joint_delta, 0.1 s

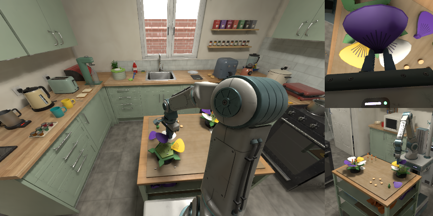R joints 24 15 39 118 -10 53 -99, 451 74 175, -4 1 -100, 87 50 -3, 18. Torso joints 580. Base. Camera 10 145 708, 81 -5 -59, -6 -100 0

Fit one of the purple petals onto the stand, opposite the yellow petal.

R489484531564543443493498 B500500500
